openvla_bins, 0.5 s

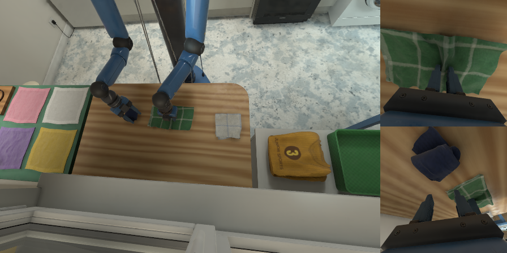R -300 -53 925, 47 50 73, 56 -81 19, 51. L -101 -46 958, 12 31 94, 98 12 -17, 18. Base. Camera 1028, -12 -32 -94

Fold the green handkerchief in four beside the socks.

128 128 128 128 128 128 138 126 138 125 128 128 128 41 128 128 128
